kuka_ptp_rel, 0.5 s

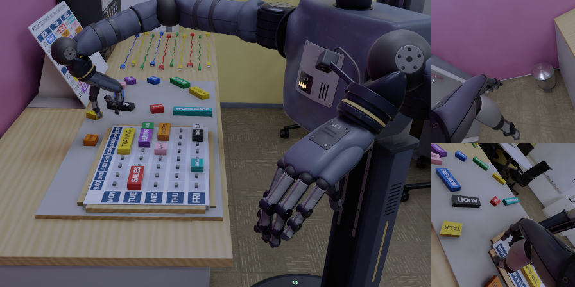R joints 91 62 -108 71 -80 111 6, 437 -503 76, 0 1 -100, -100 -4 0, 22, tips 15 21 124, 15 73 125, 7 44 73, -10 39 64, -21 39 59. L joints 77 86 -51 126 81 -82 39, 440 360 277, 0 0 -100, -100 0 0, 96, tips 15 12 123, 21 -106 124, 4 -106 125, -13 -107 122, -28 -104 102. Torso joints 653. Base. Camera 790 743 638, -44 -77 -46, -88 48 3

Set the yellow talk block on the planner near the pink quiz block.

R: PTP_REL {A1 -0.65, A2 0.86, A3 -3.57, A4 -9.64, A5 -17.17, A6 -7.65, A7 -35.39}
R: GRIP(22.1)
R: SET_ring({ring_x 0.1, ring_y 0.9, ring_z 1.5})
L: PTP_REL {A1 -0.04, A2 0.04, A3 -0.03, A4 -0.03, A5 0.00, A6 0.09, A7 -0.05}
